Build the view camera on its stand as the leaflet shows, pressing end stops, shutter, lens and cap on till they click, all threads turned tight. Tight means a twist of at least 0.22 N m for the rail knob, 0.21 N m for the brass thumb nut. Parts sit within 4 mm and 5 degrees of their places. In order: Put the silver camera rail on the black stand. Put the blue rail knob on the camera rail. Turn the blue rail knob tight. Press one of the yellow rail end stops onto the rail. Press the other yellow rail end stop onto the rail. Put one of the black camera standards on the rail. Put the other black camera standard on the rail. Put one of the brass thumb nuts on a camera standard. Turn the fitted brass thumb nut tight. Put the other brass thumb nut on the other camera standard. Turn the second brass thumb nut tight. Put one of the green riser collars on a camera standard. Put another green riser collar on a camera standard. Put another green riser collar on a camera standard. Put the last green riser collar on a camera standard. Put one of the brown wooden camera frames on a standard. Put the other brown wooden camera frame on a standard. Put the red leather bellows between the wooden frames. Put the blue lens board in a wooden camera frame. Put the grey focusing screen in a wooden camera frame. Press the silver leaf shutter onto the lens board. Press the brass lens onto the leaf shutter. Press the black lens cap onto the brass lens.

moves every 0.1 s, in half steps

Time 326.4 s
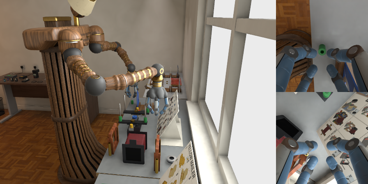C520 R526650562500600500599500484037t500472679i528500679m500528679r472500679e439583503 L480687737500600500581500559039t500529679i529500679m500470678r471500679e438577824

hold
hold
hold
L499498498
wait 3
L499524498
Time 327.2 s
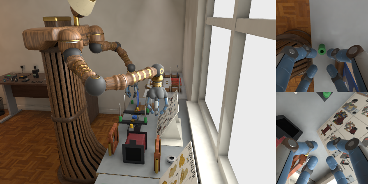C520 R526650562500600500599500484037t500472679i528500679m500528679r472500679e439583503 L480687737500600500581500559039t500529679i529500679m500470678r471500679e438577824

L499546498
L500548500
L500538500
L498532500
L496528499
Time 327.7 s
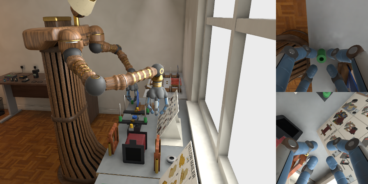C520 R526650562500600500599500484037t500472679i528500679m500528679r472500679e439583503 L481698736500600500581500559039t500529679i529500679m500470678r471500679e439585822

L498516500
L498504500
hold
Lt500494500i495500500m500505500r506500500
Lt500488500i489500500m500510500r512500500
Lt500487500i488500500m500511500r513500500
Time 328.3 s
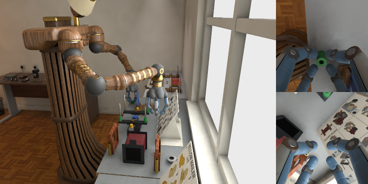C520 R526650562500600500599500484037t500472679i528500679m500528679r472500679e439583503 L481701736500600500581500559030t500523679i525500679m500474679r475500680e439586821

Lt500494500i488500500m500512500r512500500
Lt500497499i494500499m500502500r507500499
Lt500496497i495500496m500505497r506500496
Lt500490495i488500492m500511493r512499492
Lt500487493i482500488m500518489r518500488
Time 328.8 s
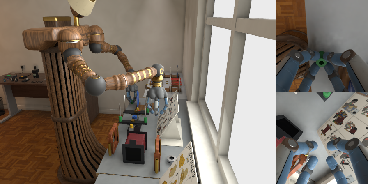C520 R526651562500600500599500484037t500472679i528500679m500528679r472500679e439583503 L481701737500600500581500559018t500517679i519500679m500480679r482500680e439586821

Li481500489r519500488
Li482500490r518501489
hold
hold
L496478499
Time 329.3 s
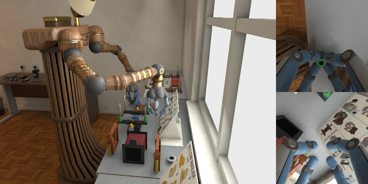C520 R526650562500600500599500484037t500472679i528500679m500528679r472500679e439583503 L481701736500600500581500559017t500516679i519500679m500480678r482500679e439586821

L491458496
L481460487500502500500
L470472474500506500500
L464486447500508500500
L460494424500510500500
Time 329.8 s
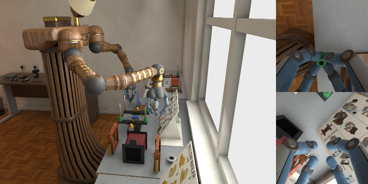C520 R525650562500600500599500484037t500472679i528500679m500528679r472500679e439583503 L475693730500600500583500556017t500516679i519500679m500480678r483500679e441584821

L469496405500512500500e574562453
L479492396501514502500e590570439
L491486392501514502500e599562426
L498478394500512500500
L504468398500510500500
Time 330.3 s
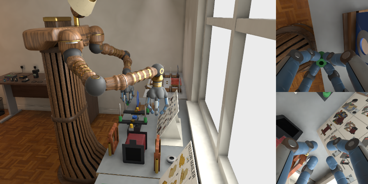C520 R526651562500600500599500484037t500472679i528500679m500528679r472500679e440583503 L471690702500600501589500546017t500516679i519500679m500480678r483500679e465600804

L505456402500510500500
L503446408498508500500
L502438414498506500500
L500430419500504500500
L497424425500504500500
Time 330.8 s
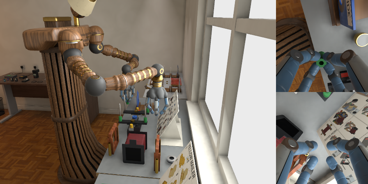C520 R526651562500600500599500484037t500472679i528500679m500528679r472500679e439583503 L472674677500600501592500540017t500516679i519500679m500480678r483500679e487605780

L491420432
L489416437498498500500e568446418
L486416441500494500500e571426417
L486416443500492500500i482498490m499517490e565410417
L484416440500486502500e552418416
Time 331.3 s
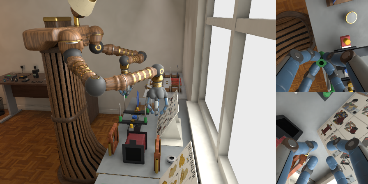C520 R526651562500600500599500484037t500472679i528500679m500528679r472500679e439583503 L469652660500600501591499542017t500516679i519500679m500480678r483500679e506590755

L485418436500482502500e539442413
L489432437500480502500e527466420
L497452441498478500500e522456438
L502482461498482500500e514452462
L503506482500490500500e507470487
